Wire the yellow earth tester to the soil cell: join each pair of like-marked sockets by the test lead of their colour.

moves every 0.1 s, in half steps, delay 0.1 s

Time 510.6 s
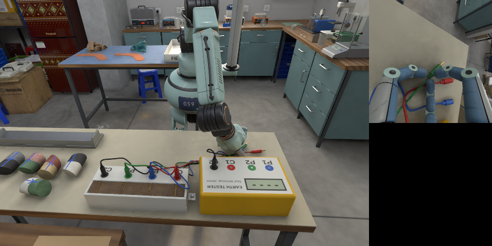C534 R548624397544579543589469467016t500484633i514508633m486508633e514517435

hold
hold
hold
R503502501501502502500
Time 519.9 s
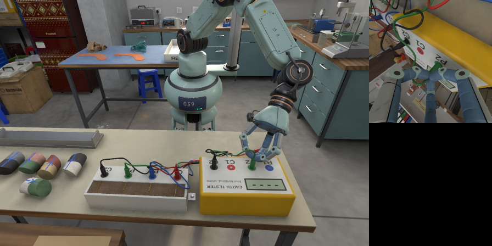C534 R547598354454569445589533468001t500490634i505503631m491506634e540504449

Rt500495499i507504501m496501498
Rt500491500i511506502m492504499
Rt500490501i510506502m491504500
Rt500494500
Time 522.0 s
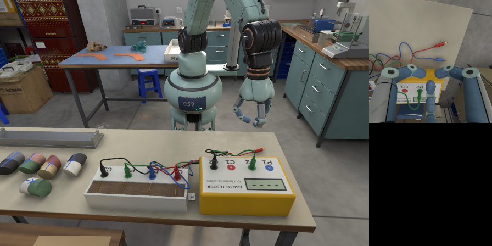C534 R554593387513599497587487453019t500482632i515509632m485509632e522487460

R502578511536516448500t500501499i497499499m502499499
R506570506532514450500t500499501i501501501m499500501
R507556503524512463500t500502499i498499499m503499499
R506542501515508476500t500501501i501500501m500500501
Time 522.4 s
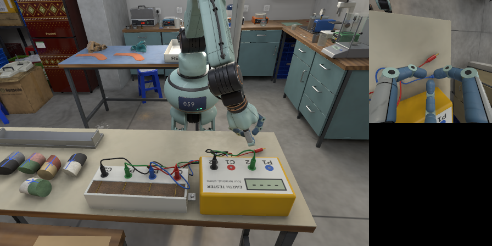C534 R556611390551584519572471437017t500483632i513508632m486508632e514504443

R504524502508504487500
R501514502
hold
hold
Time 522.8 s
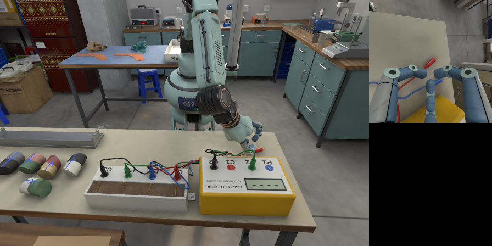C534 R557615390558579523568469433016t500484633i514508633m486508633e513508440

hold
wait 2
R504506502
R509514503
R514524507500502500500
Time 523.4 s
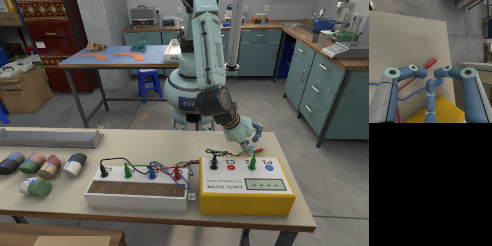C534 R557616391558579522568469433016t500484633i514508633m486508633e513508440

R517530508
R519532507
R516530506500502500500
R510522505
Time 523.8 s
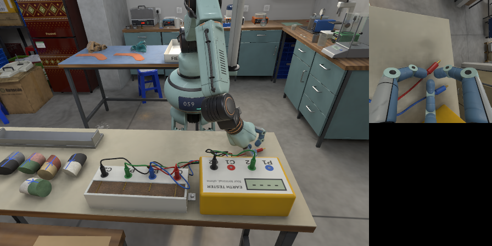C534 R561623392558579522567469433016t500484633i514508633m486508633e515511439

R504512502
R503506501
hold
hold
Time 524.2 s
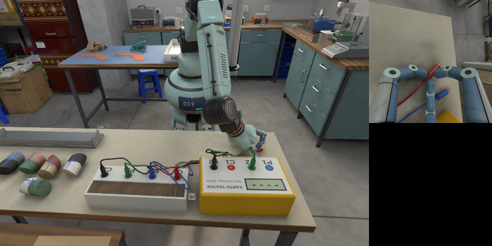C534 R562625393558579521567469432016t500484633i514508633m486508632e516512438

Rt500505500i495497500m504497500
hold
R500502500t500505500m504497500
Rt500505500i495497500m504497500
Rt500501499i498499499m502499499
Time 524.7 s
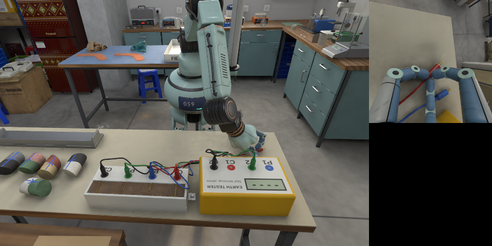C534 R562625393558579521567469432008t500488633i510506633m489506633e516512438

Rt500502497i496498497m505497496
Rm505497495
hold
R500502500i499500501m503498497
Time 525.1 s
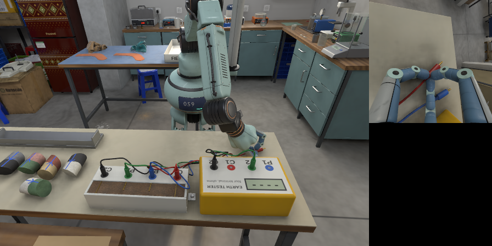C534 R562625393558579521567469432006t500488633i508505631m490506633e516512438

Ri501501502
R500504500i501500502
Rm503497496
Rt500503498i500500501m504496496
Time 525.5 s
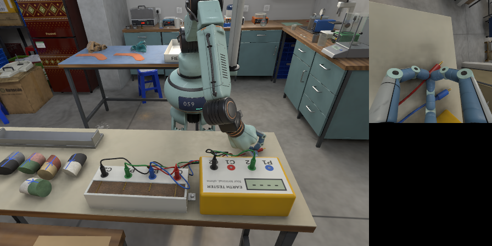C534 R562625393558579521567469432005t500489632i508505631m490506633e516512438

hold
hold
R501498502
R501492502
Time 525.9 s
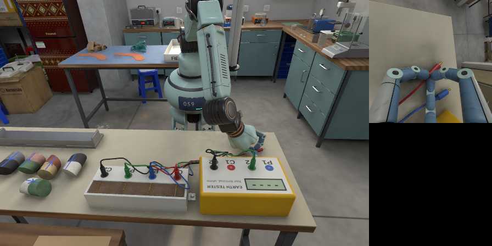C534 R562625393558579521567469432006t500489632i508505631m490506633e516512438

R500484500m503496496
R500476500t500502498i500500501m503497497
R500472500t500502499i498499499m502499499
R500470500
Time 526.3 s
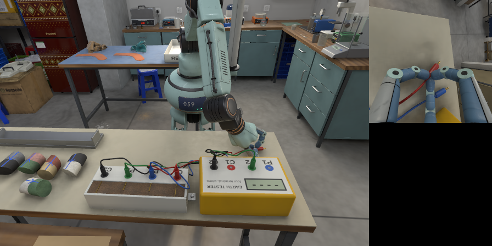C534 R562622393558579521567469432006t500489632i509505632m490505632e516510439

R499472498
R499476498
R500486500
hold
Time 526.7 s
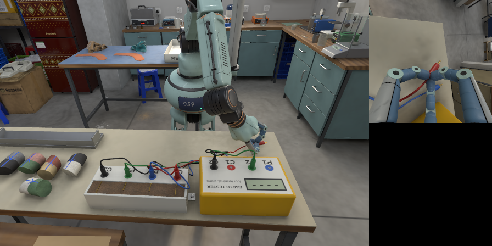C534 R562616393558579521567469432004t500489632i507504631m491506632e516507441

hold
hold
R495486496496498505500
R487468494492496513500
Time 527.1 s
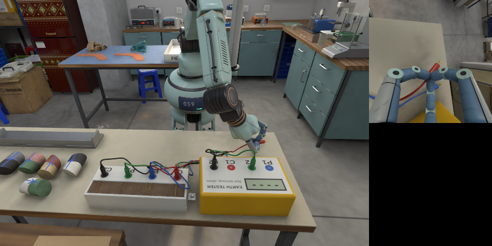C534 R562615393558579521567469432004t500489632i507504631m491506632e516506441

R478444493484492530500
R472426490473486546500
R464412485467484552500
R458408480465484556500
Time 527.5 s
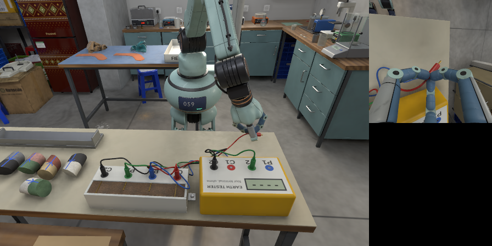C534 R555600390530595508580479444004t500489632i507504631m491506632e519491454

R452412474466484558500i499499500m503498498
R448416467464482559500t500502499
R447434448466482558500i498499500m504497498
R450454430466484558500t500503498i498499499
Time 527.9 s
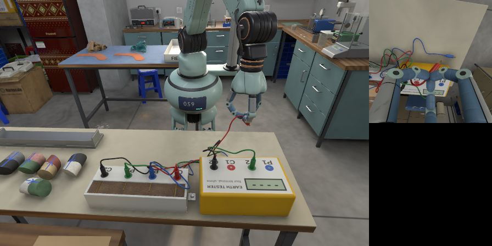C534 R543582381490598483591502458003t500489632i506504631m491506632e522483465

R459482415466484558500m504497497
R469504408467484555500
R479528416472486545500
R485544433479490530500
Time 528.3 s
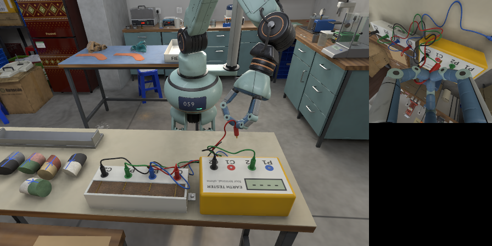C534 R535581364461584461590525464002t500489632i506503630m491506633e527488460

R491550461488496515500
R497546481494498506500
R500532493t500503499i499499500
R499518498t500502499i500500501m503498498
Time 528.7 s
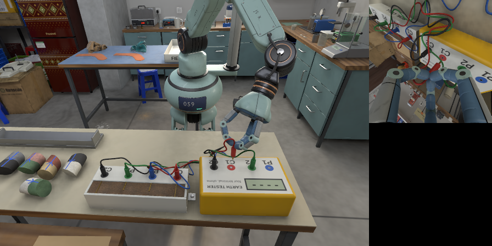C534 R534590357455577454588531464002t500489632i506503630m491506633e531496452

hold
R500502500
Rt500503499
hold
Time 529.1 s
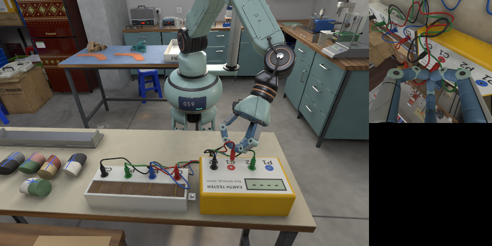C534 R534592356455576454588531464003t500490633i506503631m491506633e531497452

hold
Ri499499499
hold
hold
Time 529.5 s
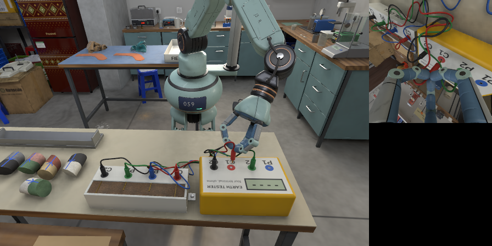C534 R534592356455576454588531464002t500490633i506504631m491506633e531497452

R500506500493500504500
R500510500487500509500
R501510497490500507500
R499506496
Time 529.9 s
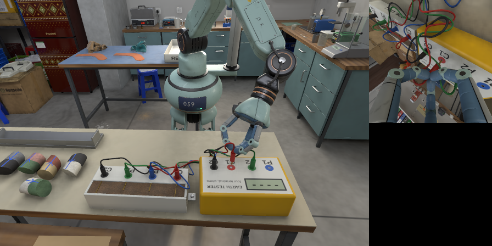C534 R534593356452572450587532463002t500490633i506503631m491506633e532498451

R497504492
R498506494
R499508498
R500508500
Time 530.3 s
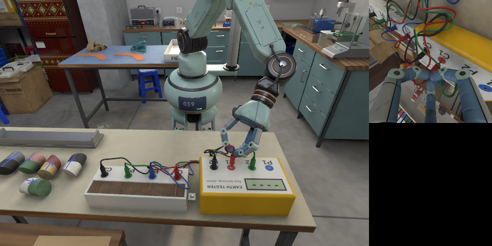C534 R533594355452571449587532462002t500490633i506503631m491506633e533499450

hold
hold
hold
R499508498
R501514497t500503498m504497497
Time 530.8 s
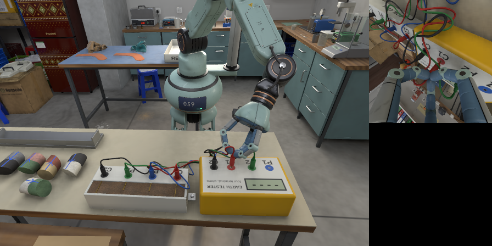C534 R533595355452571449587532462002t500490633i506503631m491506633e533500450

R501516497i498499500
R500516500m505496497
R498516501t500504497i498499499m505496496
R500518500i498499499
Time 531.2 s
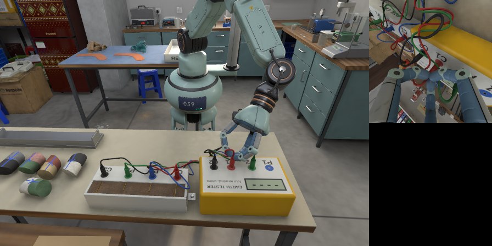C534 R533598355452571449587532462002t500490633i505503630m490506633e533501449

R499522498
R499522498
Rm506497496
hold
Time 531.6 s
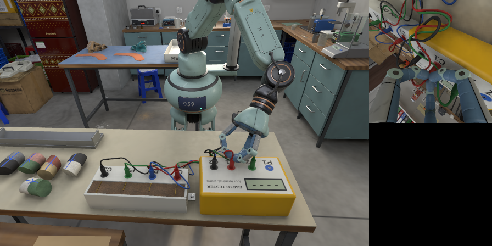C534 R533599355451571449587532462002t500489632i504502629m490505633e534502448

hold
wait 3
R501512497
R501508497
R501502497
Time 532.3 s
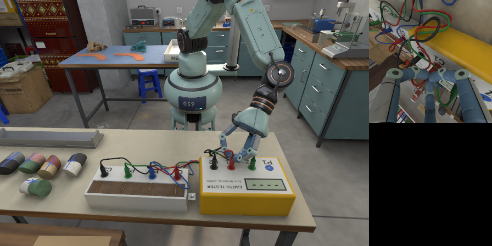C534 R533599355451571449587532462002t500489632i504502629m490505633e534502448

R499498498
R499496498
R501496497
Rt500501498i502501500m503498497
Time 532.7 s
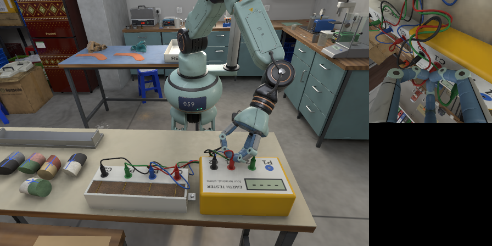C534 R533599355452571450587532462002t500489633i505503630m490506633e533502449

Rt500495499i507504502m497502499
Rt500491501i511506503m493504500
Rt500491501i511506503m492504501
Ri508505502
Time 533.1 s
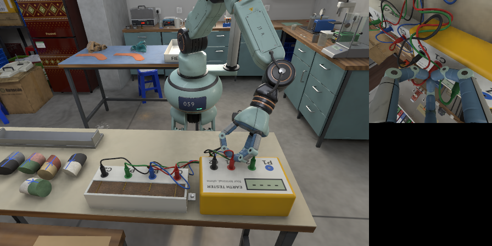C534 R533598354452571449587532462011t500485632i510506631m489507632e533502449

Rt500498499i503502500
hold
R500498500
R504492507
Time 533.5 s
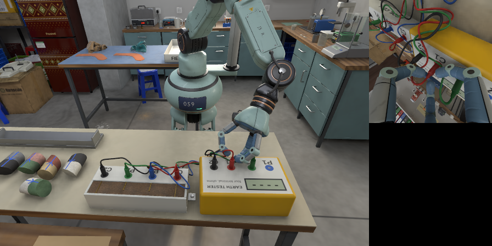C534 R533598355452571449587532462023t500480632i517510632m483510633e533502449

R510484512
R520472520502502499500
R526462529507504496500
R529456541517514486500
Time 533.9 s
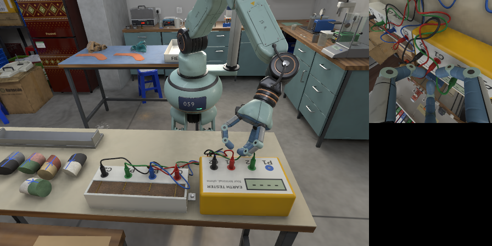C534 R536594358452572451587532462023t500480632i517510632m483510633e534499451

R527456549529522474500
R523462554535528463500
R519468559540532455500
R522478560537534450500
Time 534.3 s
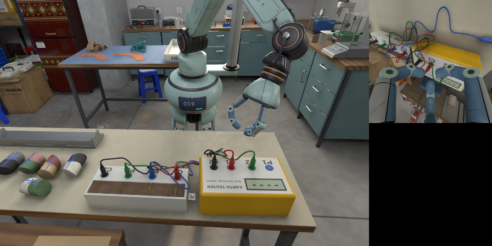C534 R542585370462589475585523453023t500480632i517510632m483510633e532493456

R525492557534536447500t500501500m501499499
R527522542528536444500t500502500i497498499m504498498
R529550522521536444500t500503500i497499500m502499499
R526566507515540442500i498499499m502499499
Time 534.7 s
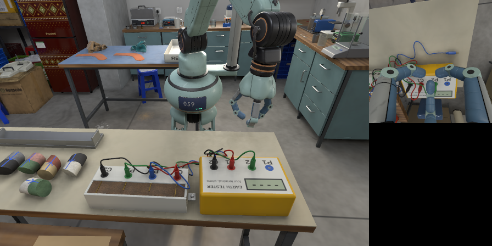C534 R550588382503600504574500433019t500482632i515509632m485509632e523492455

R521570496511542443500i499500501m500500501
R517574494505546445500t500501499i498499499m502499499
R516574495498548449500t500499501i501500501m499500501
R514568496494550454500t500500501i500500501m500500501
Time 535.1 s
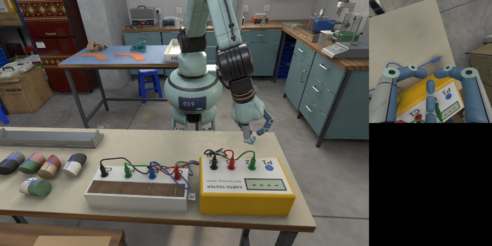C534 R555601381539592503549482415016t500483632i514508632m486508632e518495450

R511562498492548462500i501500501
R506550498493536474500
R502538499495522484500
R502526499
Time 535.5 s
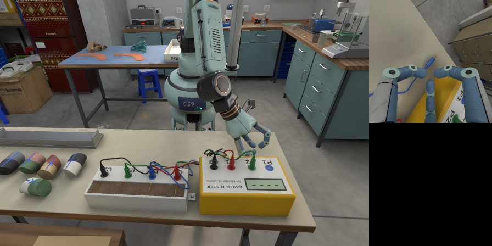C534 R558614380559579484514470406017t500483633i515508633m486508633e513499447

R500512500499504498500
R500504500
hold
hold
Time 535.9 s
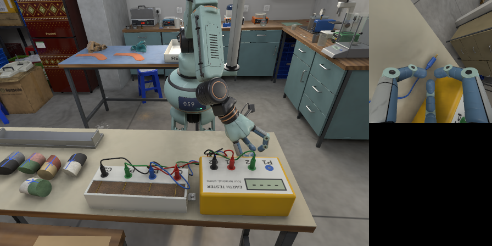C534 R558615380559579482512469406017t500483633i515508633m486508633e513500446

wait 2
R503506498
R509514496500502500500
R515524493500504500500
R518530491500504500500
R518532491498504501500
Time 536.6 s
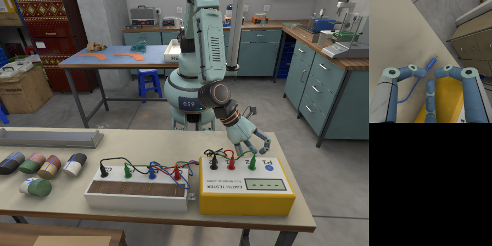C534 R560618379559579482511469405017t500483633i515508633m486508633e514502445

R516530495
R511522498500502500500
R505512497
R502506499
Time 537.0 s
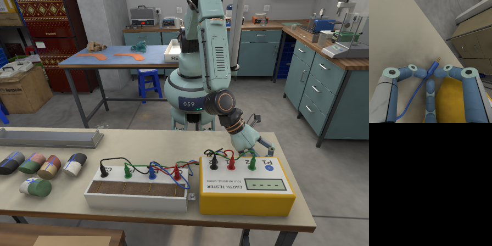C534 R563625378558579480509469405017t500483633i515508633m486508633e517506442

hold
hold
Rt500505500i495497500m504497500
hold
Rt500505500i495497500m504497500
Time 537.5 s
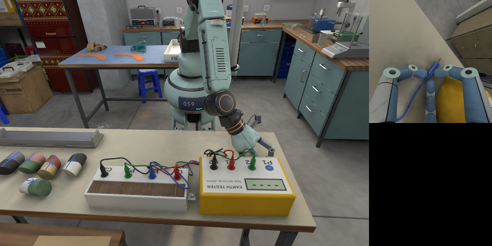C534 R563625377558579480509469405015t500485633i514508633m487508633e517506441

Rt500504500i499500499m504497499
Rt500499500m505497500
Rt500501499i497498498m502498498
Rt500502498i495497497m503497496
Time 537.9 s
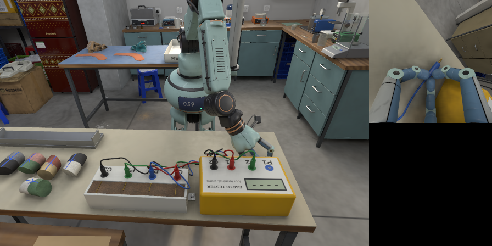C534 R563625377558579480509469405007t500488633i511506632m492506634e517507441

hold
Ri497498499
Rt500503498i499499501
R502502499i501500502
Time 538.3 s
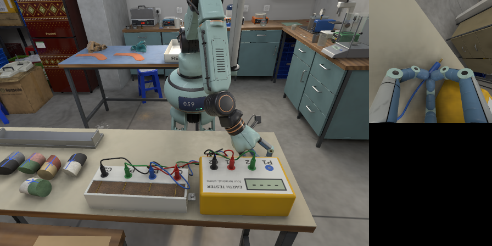C534 R563625377558579480509469405004t500489632i507504630m491506632e517507441

Ri502501503m502497498
R500502500
Ri500500501m503497498
R500502500t500501500i498499498m502498499
